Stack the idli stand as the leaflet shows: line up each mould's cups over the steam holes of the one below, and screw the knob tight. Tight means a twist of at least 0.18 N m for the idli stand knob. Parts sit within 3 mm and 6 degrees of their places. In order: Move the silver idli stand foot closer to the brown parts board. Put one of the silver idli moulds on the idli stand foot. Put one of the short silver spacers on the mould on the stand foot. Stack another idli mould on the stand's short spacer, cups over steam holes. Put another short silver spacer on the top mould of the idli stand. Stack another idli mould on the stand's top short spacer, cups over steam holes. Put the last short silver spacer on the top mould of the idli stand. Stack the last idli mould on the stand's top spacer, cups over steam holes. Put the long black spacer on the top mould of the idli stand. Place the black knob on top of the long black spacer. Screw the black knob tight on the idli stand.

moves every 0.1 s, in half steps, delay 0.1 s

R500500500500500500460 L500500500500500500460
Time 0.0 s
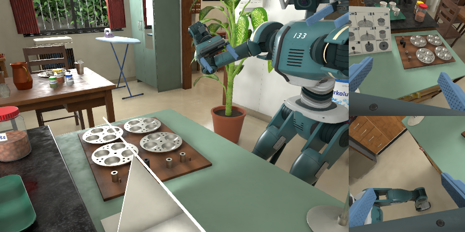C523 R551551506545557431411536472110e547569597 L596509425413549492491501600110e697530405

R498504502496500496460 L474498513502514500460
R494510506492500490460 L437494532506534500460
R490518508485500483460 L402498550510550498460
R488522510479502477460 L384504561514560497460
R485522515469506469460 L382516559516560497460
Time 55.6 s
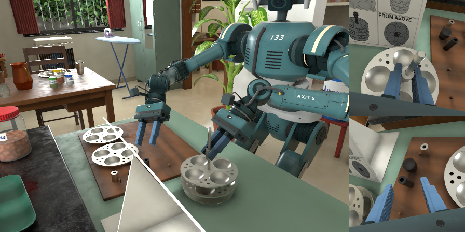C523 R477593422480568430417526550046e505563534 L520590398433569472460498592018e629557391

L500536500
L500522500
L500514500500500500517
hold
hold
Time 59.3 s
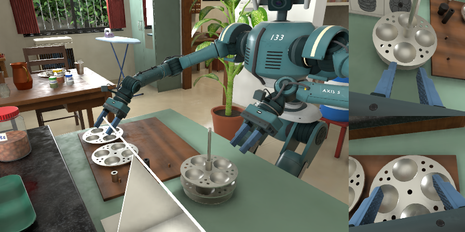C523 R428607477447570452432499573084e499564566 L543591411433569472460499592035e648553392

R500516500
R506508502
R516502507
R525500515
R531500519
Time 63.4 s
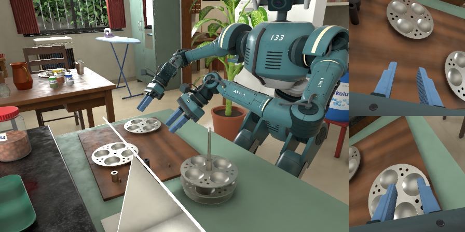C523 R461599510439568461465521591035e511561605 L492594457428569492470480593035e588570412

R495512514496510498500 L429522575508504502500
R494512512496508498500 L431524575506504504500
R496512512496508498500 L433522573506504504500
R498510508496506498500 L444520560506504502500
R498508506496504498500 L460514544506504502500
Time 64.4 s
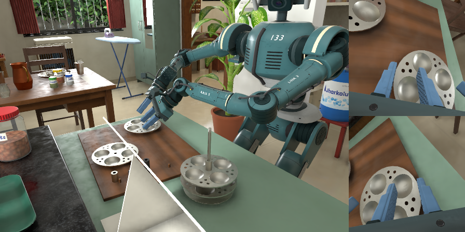C523 R460603515436568463475527593035e513561608 L468602483426567502475470592035e569571437

hold
R498518498 L500516500
R498534498502500502500 L498532502
R500536498 L498534502
R500524496 L500524504
R502514496 L500514504
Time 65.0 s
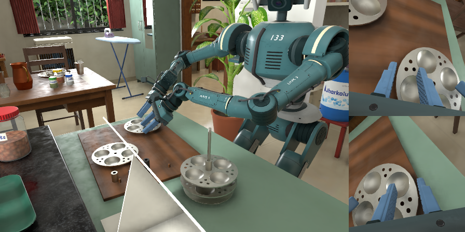C523 R459608515436568464475526593035e514563607 L468607483426568502475470592035e570573439

R502506496 L498506506
R502502492 L498502508
R504500488 L498500510
R504500488 L496500510
R505500486 L497498514
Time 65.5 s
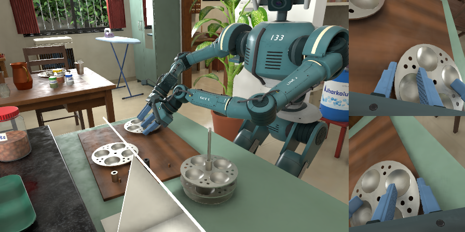C523 R460610513436568464475526593035e513565605 L467609485426568501475471592035e570574440

R505500486498500498500 L497498516
R506498488
hold
hold
R506496488 L499496516
R506492488 L499492516
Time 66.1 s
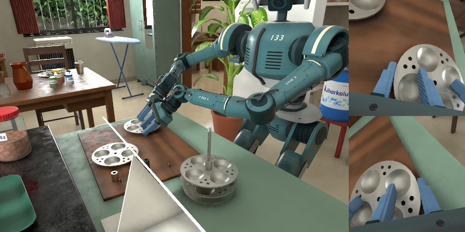C523 R459610513435568466477525594036e513566604 L467609485427568500474472592036e569573441

R506486488 L499484516
R508476488 L499476514
R508466488 L499466514
R507456484496496500500 L500456512504502502500
R513448467496490500500 L512446498504496502500
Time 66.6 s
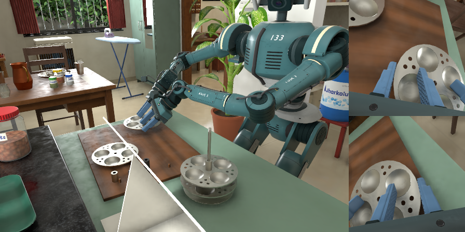C523 R460605513435568466477525594036e512565604 L467604485427568500474472592036e569572440

R520440447496484498500 L523440479504492502500
R531436427496482498500 L534436459502488502500
R539436414496480498500 L544434446502486500500
R542438406496480498500 L548436440504486500500
R544440402496480500500 L550440436504486502500e532494449
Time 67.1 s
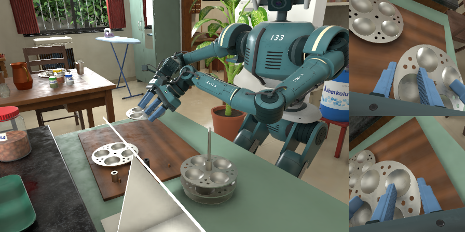C523 R465590499440568459466525591037e507563597 L476589472427568491463472588036e571568430

R548446400496480500500 L549446434504488502500
R550448400496480498500 L549448432504488502500
R552450400496480498500 L549450432502488502500
R552452398496480498500 L551452430502488502500
R554456398496480498500e490496404 L551454430504488502500
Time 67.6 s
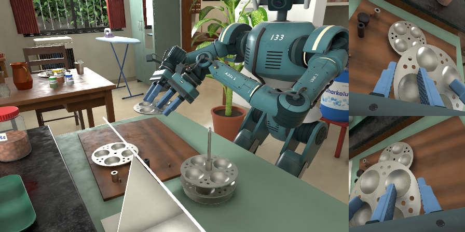C523 R475576475446568451454524585037e500563576 L490575451429568481451472582036e581564415

R556458396496480498500 L551458428504488502500
R556458396496482498500 L551460428502490502500
R556460396496482498500 L549462428502490502500
R558464398496482496500 L549464426502490502500
R560466398496482496500 L551466426502490502500
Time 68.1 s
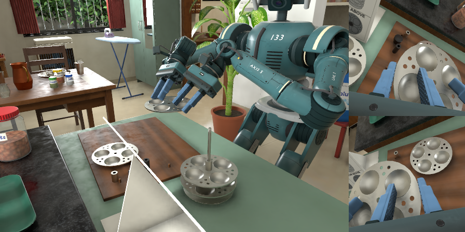C523 R486566451453569445443524579037e499559551 L505565428432568472441471575036e595560403

R562468396496484498500 L551470424502490502500
R562472396496484498500 L551474424502490502500
R564478395496484498500 L551480424502492502500
R564484397496484498500 L551484424502492502500
R566492395496484498500 L551494422502492502500e571500485
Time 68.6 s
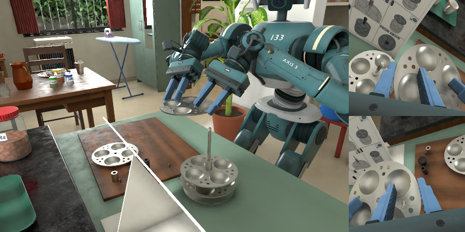C523 R499560426459569440435524572037e504552528 L520558405435568464433472568036e613556394

R564502399496486498500 L549504426502492502500e574500489
R555512418496488498500 L540516440502494502500e566500493
R546520440496488498500 L527520461502498504500
R531522467 L509522486
R519516483 L498520502
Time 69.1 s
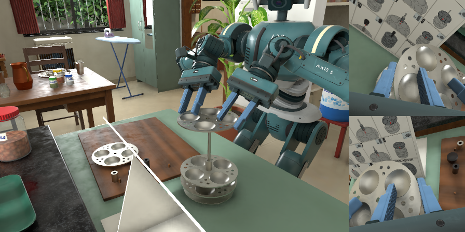C523 R509563406464569437429524566037e515549512 L531561387438568460428471563036e631555391

R516508491 L492512508502502502500
hold
hold
hold
R516502495496498496500 L494504512
R520508497 L497510514
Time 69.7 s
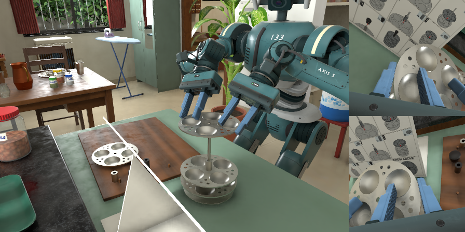C523 R510565406464568437429524566037e516550511 L532564387438568460428472563036e633556391

R518510497 L494512512502504502500
R516508495 L492510510
R516508493 L492510510
R516508491 L492510510502504504500
R514510491 L492512510
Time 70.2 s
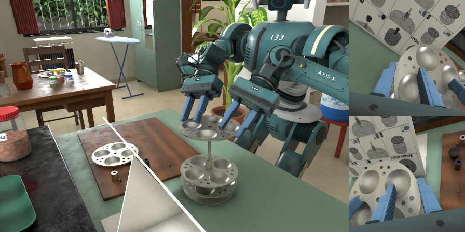C523 R510568407464568437430525567037e516552512 L532567387439568460428472563036e634556391

R514512493 L492514510
R514514493 L492516510
R514512493 L492514510
hold
hold
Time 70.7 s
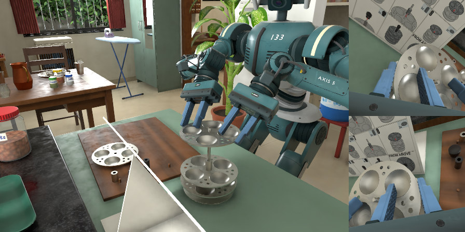C523 R510572407464568437430525567037e516554513 L532570387438568460428472563036e636558392

hold
R516512493 L492514510
R516530491 L492532510
R514544491 L492546510
R514550493 L492552510
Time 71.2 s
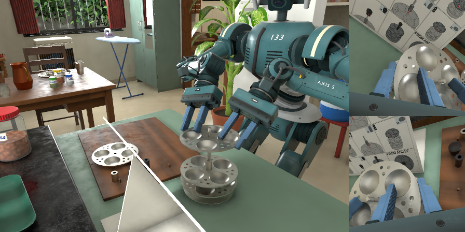C523 R510577407464568437430525567037e516556513 L532575387438568460428472563036e637559392

R514552493 L492554510
R516552493 L492552508
R514542493 L492544508
R514532493 L492534510
R514520493498498498500 L492522510
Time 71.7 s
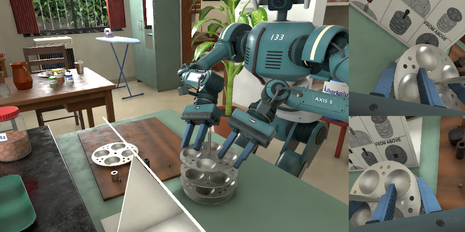C523 R510590407464568436430525566036e517563515 L532588387438568460428472563036e639563394

R514512493498498498509 L492514510502502502509
R510504496 L496506506
R502500502 L502502500
R492500508 L510500492
R490500508 L510500492
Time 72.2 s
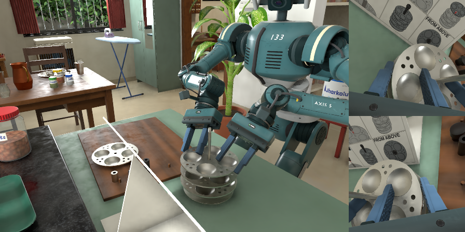C523 R511592407465568436429526566045e518564515 L532591388437567461429471564045e640564394

R494500506 L506500494
hold
hold
hold
R496476502 L504474496
R492452506 L508448496
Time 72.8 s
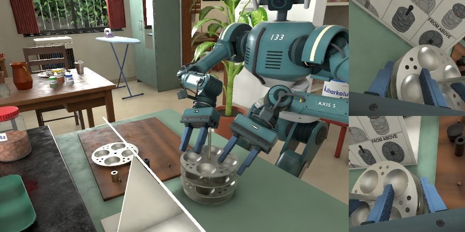C523 R510592408465568435429526566045e517565517 L533591387437567461429470564045e642563394

R492450508 L516430501
R496468506 L524426511
R498474502 L539420523
R500476500 L549420532
R502478498 L547430532
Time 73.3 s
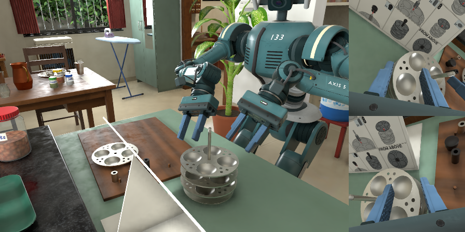C523 R509582409465568435429526566045e514560517 L539573388437567461429470564045e645555392

R502480496 L537450525
R500488496 L521474513
hold
hold
hold
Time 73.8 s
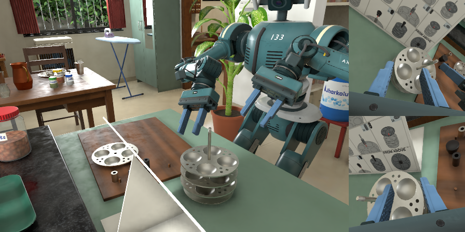C523 R509578409465568436429526566045e514558516 L547561394437567461429470564045e649550392

B500500499
B500497491
B501491476
B503484458
B504479445
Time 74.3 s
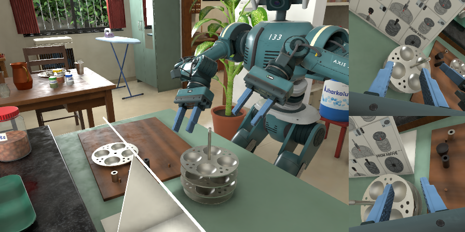C523 R503578415462568437432526569045e513558520 L540562399435567465432470567045e644550392

B504475436
B503474433
B503475434
B503478441
B503482452
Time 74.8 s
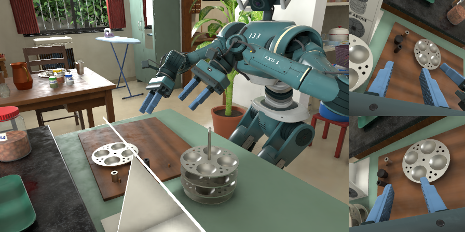C523 R472578455449568448451526583045e508558553 L505562430429567481450471581045e606550398

B502488467
B501494484
hold
hold
hold
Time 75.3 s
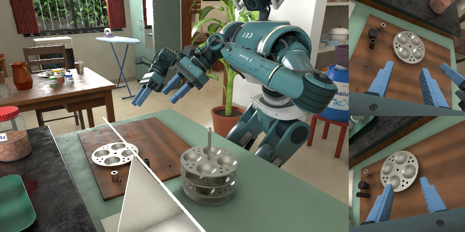C523 R464578470445568452457526587045e508558569 L495562443427567486457471585045e589550404

hold
L479516483498500494488
L459534464496500488500
L444546452495502486500
L440550448493502486500
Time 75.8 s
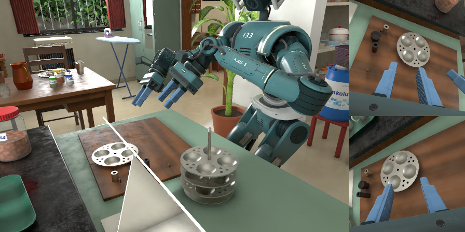C523 R464578470444568452458526587045e508558568 L489566438431571485455475586033e586551405

L440552444493502484500
L438552444495502484500
L438552444495500484500
L440552444493500486500
L440554444493502486500
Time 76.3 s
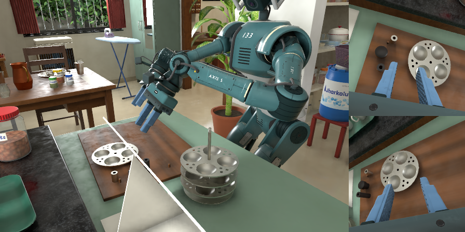C523 R464578470444568452458526587045e508558569 L472580423442580483454486587033e575556409

L440556444493502486500
L440556446494500488500
L444556450494500488500
L454550460496500490500
L467540471498502492500
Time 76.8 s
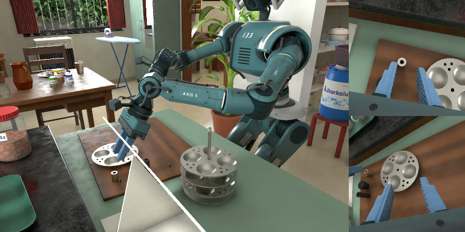C523 R464578470444568452458526587045e508558569 L457596409453585479454496589033e559559418

L483522483
L496506494498500500500
hold
L500500500
L500504500
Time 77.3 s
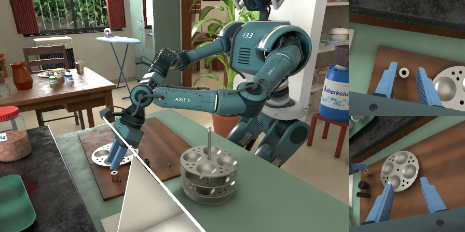C523 R464578470444568452458526587045e508558569 L454600407454586478454498589033e554559422

L500522498
L500540498500498500500
L500546498
L500540500
L500530500
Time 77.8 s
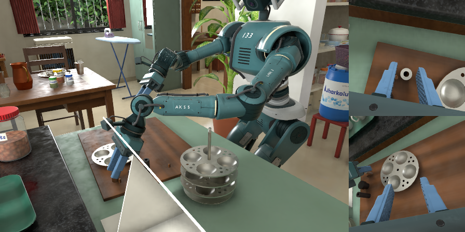C523 R464578470444568452458526587045e508558569 L454608406455586478453498588033e554562423

L500520500
hold
hold
L500500500500500500467
hold
